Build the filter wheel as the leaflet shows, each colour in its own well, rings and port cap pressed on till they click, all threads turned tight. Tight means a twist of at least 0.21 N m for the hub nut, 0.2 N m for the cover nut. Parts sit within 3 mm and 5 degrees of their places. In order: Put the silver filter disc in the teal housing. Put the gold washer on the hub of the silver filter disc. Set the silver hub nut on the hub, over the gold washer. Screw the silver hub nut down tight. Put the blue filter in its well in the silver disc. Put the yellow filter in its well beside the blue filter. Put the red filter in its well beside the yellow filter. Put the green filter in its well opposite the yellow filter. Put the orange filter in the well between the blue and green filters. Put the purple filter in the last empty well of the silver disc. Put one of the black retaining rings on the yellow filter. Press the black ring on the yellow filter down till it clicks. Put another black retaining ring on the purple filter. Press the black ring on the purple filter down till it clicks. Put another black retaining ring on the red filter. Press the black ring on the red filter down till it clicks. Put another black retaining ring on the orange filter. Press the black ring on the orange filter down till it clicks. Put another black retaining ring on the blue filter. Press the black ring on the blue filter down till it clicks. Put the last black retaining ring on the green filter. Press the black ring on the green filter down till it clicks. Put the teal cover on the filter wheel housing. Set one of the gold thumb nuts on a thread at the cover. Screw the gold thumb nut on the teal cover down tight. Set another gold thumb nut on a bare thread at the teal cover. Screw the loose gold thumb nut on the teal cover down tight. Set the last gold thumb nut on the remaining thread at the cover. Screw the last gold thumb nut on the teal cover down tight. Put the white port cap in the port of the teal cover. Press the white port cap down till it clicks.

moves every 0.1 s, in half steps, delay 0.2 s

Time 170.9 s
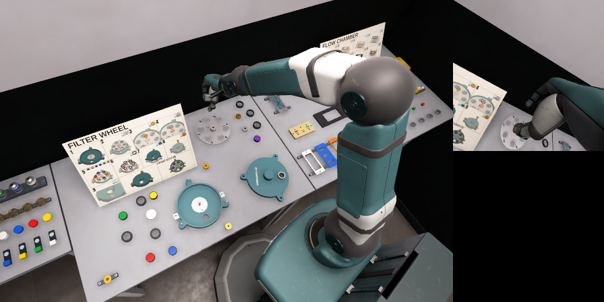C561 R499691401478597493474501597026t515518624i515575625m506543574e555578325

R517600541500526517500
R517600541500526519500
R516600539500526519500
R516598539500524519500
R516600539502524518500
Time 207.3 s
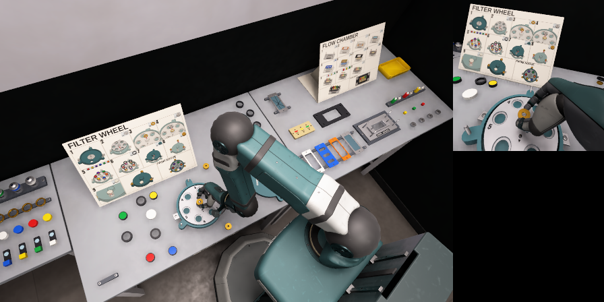C561 R495759337450585483468500595011t516528624i516563626m507545564e512632335

Rt500504499
hold
hold
R499508503
R499516503
R499520503
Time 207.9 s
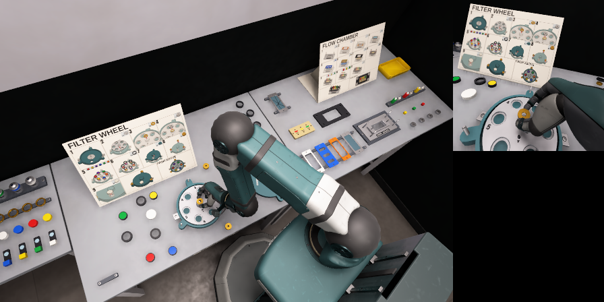C561 R495760337450585483468500595011t516528624i516563625m507544566e512632335

R500520500t500503499i500497499m500500501
R500516500t500501500i500499500
R500512500t500499500i500501500m500500499
Rt500497500i500503500m500500499
Rt500495500i500505500
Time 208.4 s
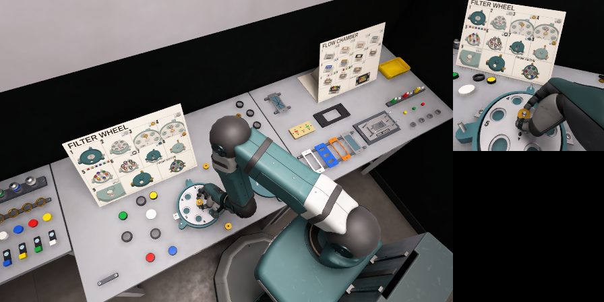C561 R495764338450585483468500595012t516527624i516564626m507544566e512637336

Rt500493500i500509500m500499503
Rt500496500m499500506
Rt499498500i499504500m499500506
Rt499500500m499501505
R501498502i500499500m500500503
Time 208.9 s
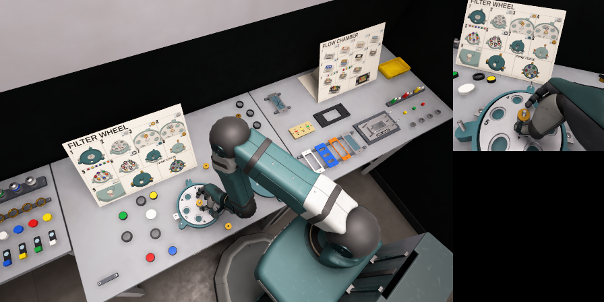C561 R495765338450585483468500595022t516521624i515573626m506543571e512637336

R501486502
R503472503500502500500t500498500i500501500m500500502
R519468518501506497500i500502500
R535470538502510493500
R550476556502512489500
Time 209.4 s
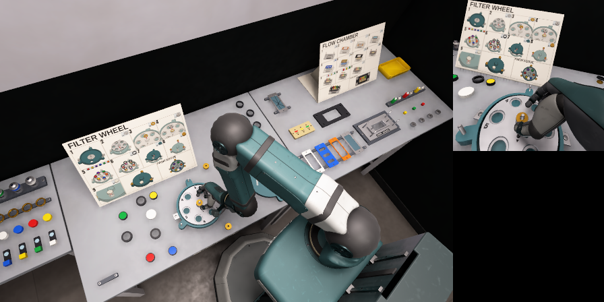C561 R497760340451586484470500595024t515520624i515574626m506543574e514632337

R559486570505512483500
R562492577504512482500
R563496581504512482500
R560500584506508481500
R559502587505506479500
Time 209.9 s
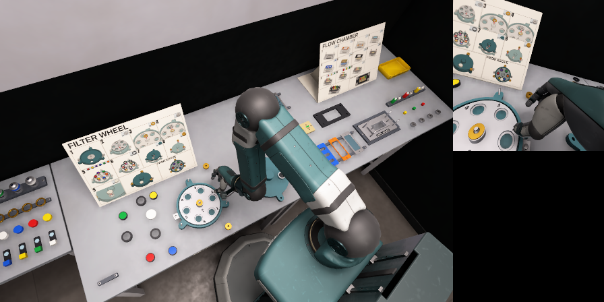C561 R514756361464593493481500598025t515519624i515575626m506543574e529623349

R556502590503504480500
R554504591503502480500
R552506592504500482500
R549506593504498482500
R546508596504496482500
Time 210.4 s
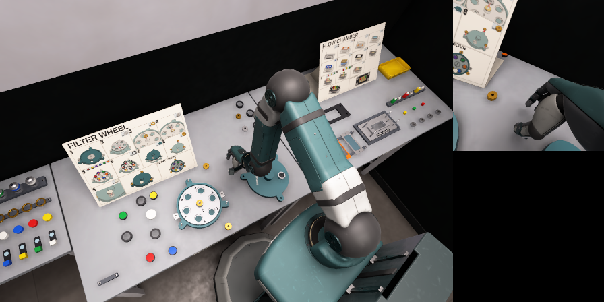C561 R527758382479598496483500599025t515519624i515575626m506543574e546619358

R544510597503496484500
R541510596503496486500
R539510596503496486500
R535512596504496488500
R532512593503496490500
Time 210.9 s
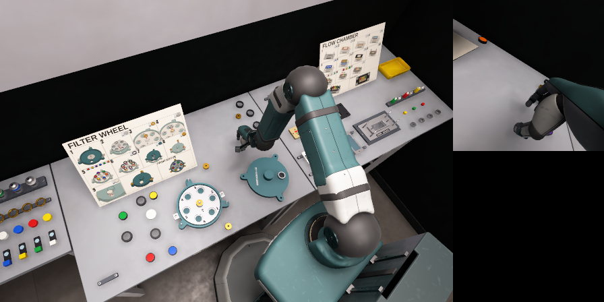C561 R538761409494600498479501598025t515519624i515575626m506543574e557622364

R527512580502498493500
R519512565502500495500
R514510546
R509510531502502499500
R506506517
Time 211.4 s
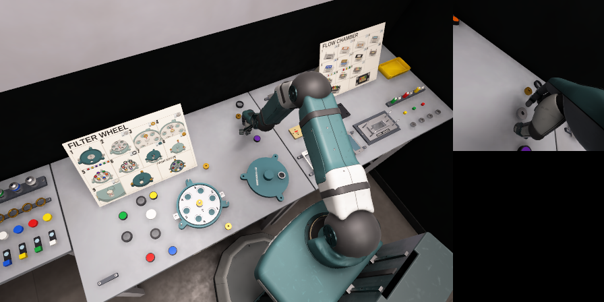C561 R544764429500600499478501598025t515519624i515575626m506543574e562630367

hold
hold
hold
R499508503
R499516504
